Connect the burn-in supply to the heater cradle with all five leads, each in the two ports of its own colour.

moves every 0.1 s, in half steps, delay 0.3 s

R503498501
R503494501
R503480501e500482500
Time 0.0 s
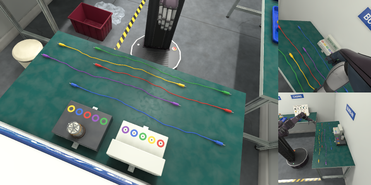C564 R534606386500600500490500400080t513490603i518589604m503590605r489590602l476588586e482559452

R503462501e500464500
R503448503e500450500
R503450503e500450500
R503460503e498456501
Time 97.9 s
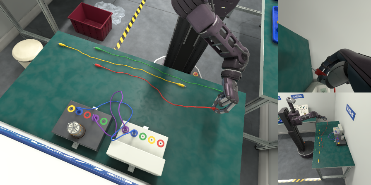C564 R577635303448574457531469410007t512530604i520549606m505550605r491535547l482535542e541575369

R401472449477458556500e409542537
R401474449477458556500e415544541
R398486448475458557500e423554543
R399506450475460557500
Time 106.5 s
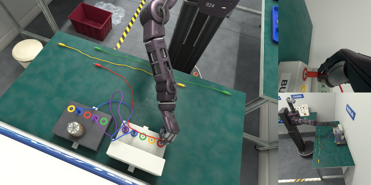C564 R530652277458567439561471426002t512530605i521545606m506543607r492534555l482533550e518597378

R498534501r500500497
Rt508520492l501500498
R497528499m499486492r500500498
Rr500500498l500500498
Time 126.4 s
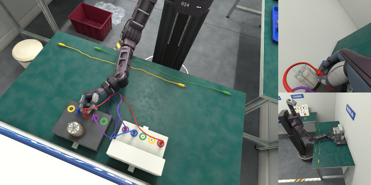C564 R453654305478511403403501523007t511529605i519549605m505549605r491536547l482535543e498651408

R501508502
R501506502
hold
hold
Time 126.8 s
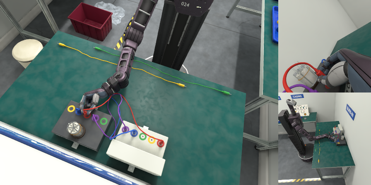C564 R453656305478511403403501523007t511529605i519549605m505549605r491536547l482535543e500652407

hold
R501502497516502496500
R501502497532502493500
R502506499538500492500
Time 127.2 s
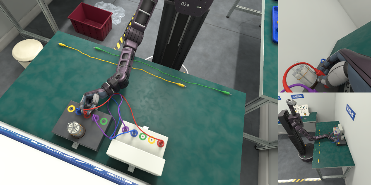C564 R453656305478511403403501522007t511529605i519549605m505549605r491536547l482535543e500652407

R502510504534498492500
R502512504522498495500
hold
hold
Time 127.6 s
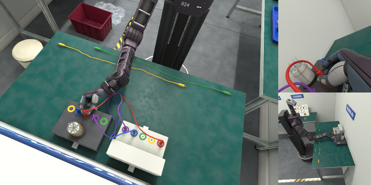C564 R453657305478529407403500523007t513529605i519549606m505549605r491536547l482535543e500651406

R503506501
hold
hold
hold
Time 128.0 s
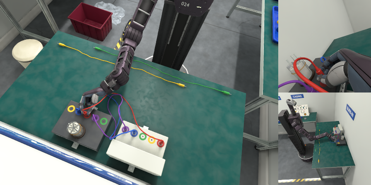C564 R453658306479535409403500522007t514530605i519550606m505549605r491536547l482535543e499651406

R503502501t501524490
R503498501504500500500t500514494i499493497m500494497r500500501l500500502
R502492499513502503500t499501498i500500499m500502499r500499503l500499503
R503486496522502509500t499495500i501504500m500505500r500498507l501498506
R504478496531500513500t499495500i501504500m500505500r500499504l500499503
R504472496538500517500t499496500i501504500m500505500
